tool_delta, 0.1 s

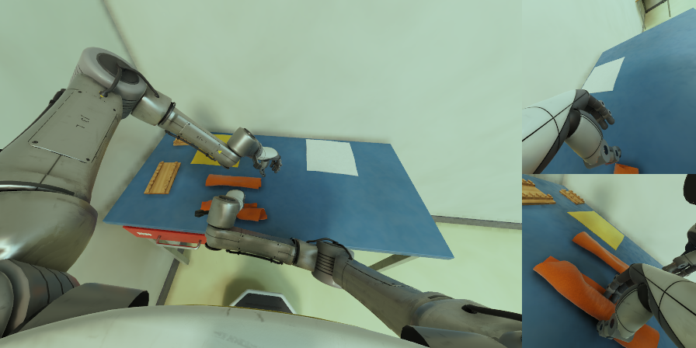R -107 644 343, 1 100 0, 10 0 99, 39, tips 14 22 134, 25 78 136, 6 78 135, -11 73 131. L 38 580 494, -1 100 -1, -84 -1 -54, 39, tips 14 -23 134, 25 -79 135, 6 -78 136, -12 -79 131. Base. Head 6 50. Camera 795, 0 77 64, 100 0 0

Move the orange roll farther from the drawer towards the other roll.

R507500501500500500496t500503500i500498500m500500500r500500500 L500500500500500500500t500500500i500500500m500500500r500500500 E500500
